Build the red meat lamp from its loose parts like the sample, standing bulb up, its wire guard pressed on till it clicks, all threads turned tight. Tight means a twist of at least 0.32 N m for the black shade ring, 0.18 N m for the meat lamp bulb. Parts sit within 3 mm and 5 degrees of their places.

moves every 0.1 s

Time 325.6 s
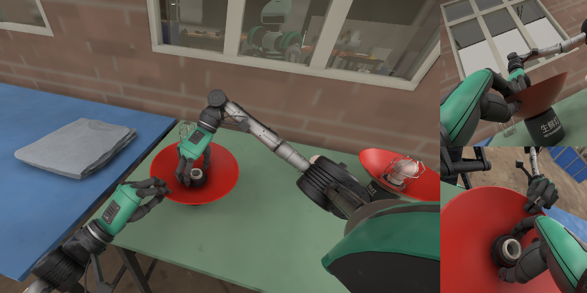C535 R491594347500600500437500423067t515506624i524587625m507588625r490540566l479539560e565567318 L474591324561538570483592465000t515458623i524449625m506446624r490457556l478458551e410592206 E468528

hold
Rt500504500i500497500m500497500
R500499499t500510500i500491500m500492500
Rt500513500i500488500m500488500
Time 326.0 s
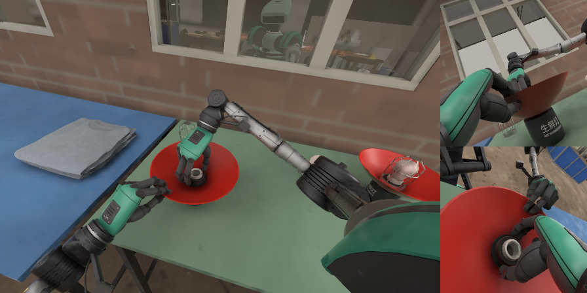C535 R490594347500600500437500423059t515510624i524584625m507584625r490540566l479539560e565567318 L474591324561538570483592465000t515458623i524449625m506446624r490457556l478458551e410592206 E468528

Rt500512500i500488500m500488500
Rt500507500i500497500m500497499
R500500500500503499500t502526495i499489498m499489496r500500498l500501498
R500501500501514499500t504544486i498480495m499481493r500500497l501500497
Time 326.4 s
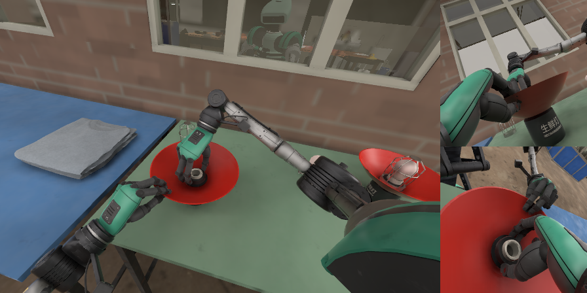C535 R490594347501600500433500425050t515514624i524579625m506580625r490540565l478539559e566567318 L474591324561538570483592465000t515458623i524449625m506446624r490457556l478458551e410592206 E468528

R500502500501527500500t505548482i497476494m499477492r500500497l501500497
R501502500500541500500t505549482i497473494m500475492r500500497l501501497
R501502500500551500500r500500497l501500498
R501503500501555500500r500500497l500500498e543492482
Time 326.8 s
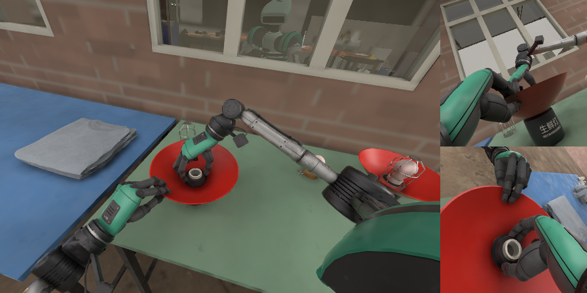C535 R490595347501600500402501481049t514515624i525579625m506580625r490540561l479540555e579568313 L474591324561538570483592465000t515458623i524449625m506446624r490457556l478458551e410592206 E468528

R501503499501555500500t506548481r500500497l500500498
R501503499500555500500
R501503500500556500500t507548481r500501497l500501498
R500503500501556499500
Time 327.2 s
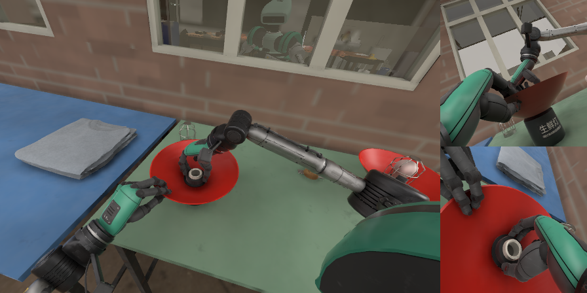C535 R490595347500600500414500551049t513515624i525579625m507580625r490540558l479540553e589565308 L474591324561537570483592465000t515458623i524449625m506446624r490457556l478458551e410592206 E468528

R500503499501556499500
R500503500501556499500t508548481r500501499l500501499
R500503500501552499500
R500500500500498500500
